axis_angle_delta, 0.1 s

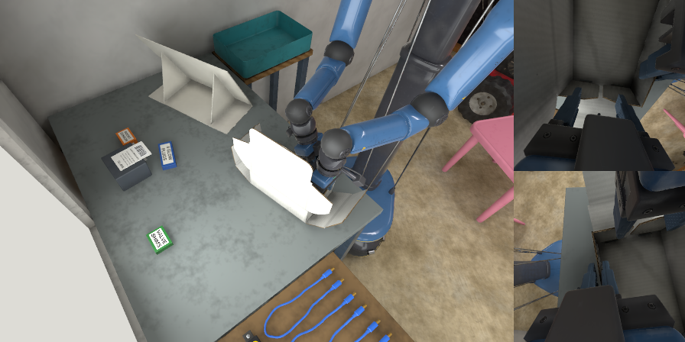R 468 20 915, -5 49 -87, 99 10 0, 13. L 542 89 937, 2 1 -100, -100 -8 -2, 65. Base. Camera 1009 318 1720, -39 -44 -81, -74 67 0

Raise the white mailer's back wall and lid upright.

right position: 0.3 -0.6 2.9; rotation: 0.00 0.00 -1.00 1.5; gripper: 2.7
left position: 0.1 0.2 -1.5; rotation: -0.27 0.96 0.03 1.1; gripper: 6.6
base: 0.0 0.0 0.0
